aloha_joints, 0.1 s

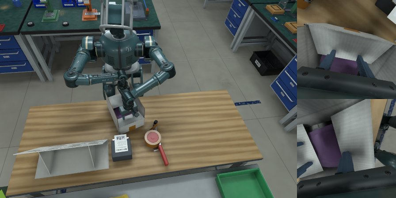R joints 93 14 -95 116 81 -87 -9, 350 13 94, 18 0 -98, -91 -37 -17, 0. L joints 103 16 -111 83 -72 75 83, 486 45 92, -5 -2 -100, 36 -93 0, 60. Torso joints 335. Base. Camera 1177 61 1167, -61 10 -79, 9 99 5
[1.802, 0.286, -1.933, 1.457, -1.254, 1.318, 1.452, 0.55, 1.630, 0.239, -1.659, 2.025, 1.412, -1.519, -0.151, 0.00, 0.335, 0.000, 0.000, 0.000]

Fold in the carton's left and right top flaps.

[1.821, 0.290, -1.920, 1.463, -1.241, 1.338, 1.455, 0.18, 1.649, 0.238, -1.634, 2.016, 1.446, -1.537, -0.166, 0.00, 0.334, 0.000, 0.000, 0.000]
